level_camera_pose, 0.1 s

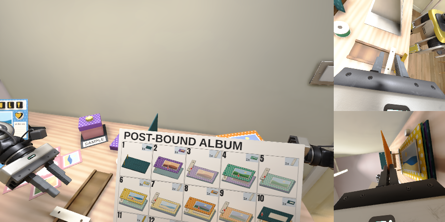R 379 391 410, -87 14 47, 18 98 5, 4. L -298 376 235, 71 67 -23, -16 -17 -97, 30. Base. Camera 1277, 0 49 87, 100 0 0
R595598352413514547518598505004 L425594309571567477484483403030 B500500500

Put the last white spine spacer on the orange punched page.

R598601351413510547512599501000 L420603305571568480477495403030
